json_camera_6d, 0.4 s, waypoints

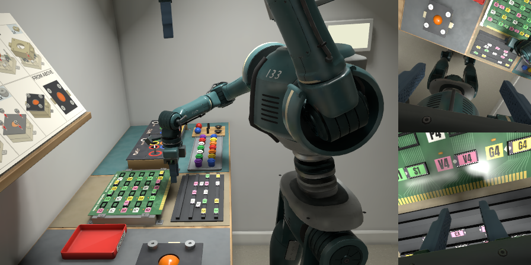R -86 155 1219, 6 94 34, 7 -34 94, 43. L -71 -236 794, 7 94 34, -7 -34 94, 110. Base. Camera 1482, -7 -94 -34
{"right": {"position": [-0.086, 0.155, 1.219], "rotation": [-0.996, 0.029, 0.087, 0.072, -0.340, 0.938], "gripper": 0.043}, "left": {"position": [-0.071, -0.236, 0.794], "rotation": [-0.995, 0.087, -0.047, -0.073, -0.335, 0.939], "gripper": 0.110}, "base": [0.000, 0.000, 0.000]}

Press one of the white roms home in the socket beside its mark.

{"right": {"position": [-0.036, 0.186, 1.147], "rotation": [-0.995, 0.038, 0.090, 0.071, -0.342, 0.937], "gripper": 0.043}, "left": {"position": [-0.071, -0.236, 0.794], "rotation": [-0.995, 0.086, -0.047, -0.073, -0.335, 0.939], "gripper": 0.110}, "base": [0.000, 0.000, 0.000]}
